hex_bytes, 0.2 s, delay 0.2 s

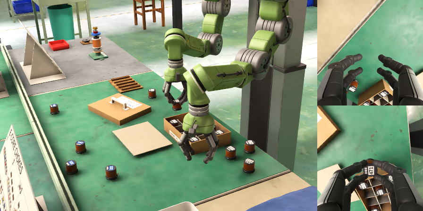R 42 689 1500, 0 100 0, 99 0 14, 11, tips 19 -13 145, 18 14 145, -18 15 145, -18 -14 146. L 95 683 1072, 0 100 0, -94 0 34, 37, tips 18 26 147, 18 -27 147, -18 -26 147, -18 26 146. Base. Camera 779, -2 43 90, 100 5 0

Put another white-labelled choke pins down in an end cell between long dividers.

6A581A8408058016EEFFF8008008008008008008008008008008008008087FF805800800800B56800800800800800800800800800800800800800800800
